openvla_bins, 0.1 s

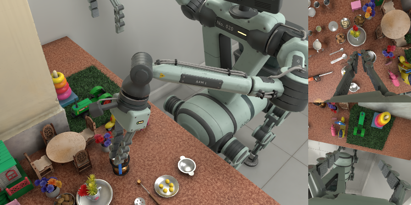R -141 -237 845, 0 72 69, -66 -52 54, 116. L -91 129 696, -27 81 52, -58 -56 58, 11. Camera 691, 0 -72 -69

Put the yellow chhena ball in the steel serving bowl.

128 128 128 128 128 128 255 128 126 132 134 127 116 24
